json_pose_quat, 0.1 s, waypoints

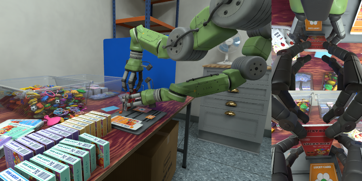R 546 -46 58, 97 -1 -26, -1 -100 0, 59, tips 18 -37 146, 18 38 146, -18 38 146, -18 -37 146. L 539 -46 114, 16 0 -99, 1 100 0, 25, tips 18 20 147, 18 -20 147, -18 -20 146, -18 20 146. Base. Camera 98 622 269, 52 -83 -20, -85 -53 1
{"right": {"position": [0.546, -0.046, 0.058], "rotation": [0.004, 0.794, -0.006, 0.608], "gripper": 0.059, "thumb": [0.018, -0.037, 0.146], "index": [0.018, 0.038, 0.146], "middle": [-0.018, 0.038, 0.146], "ring": [-0.018, -0.037, 0.146]}, "left": {"position": [0.539, -0.046, 0.114], "rotation": [0.080, 0.007, 0.997, 0.001], "gripper": 0.025, "thumb": [0.018, 0.020, 0.147], "index": [0.018, -0.020, 0.147], "middle": [-0.018, -0.020, 0.146], "ring": [-0.018, 0.020, 0.146]}, "base": [0.000, 0.000, 0.000]}

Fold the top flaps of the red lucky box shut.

{"right": {"position": [0.547, -0.047, 0.058], "gripper": 0.045, "thumb": [0.018, -0.035, 0.146], "index": [0.018, 0.034, 0.146], "middle": [-0.018, 0.034, 0.146], "ring": [-0.018, -0.035, 0.146]}, "left": {"position": [0.546, -0.047, 0.115], "rotation": [0.080, 0.007, 0.997, -0.002], "thumb": [0.018, 0.020, 0.146], "middle": [-0.018, -0.021, 0.147], "ring": [-0.018, 0.021, 0.147]}}
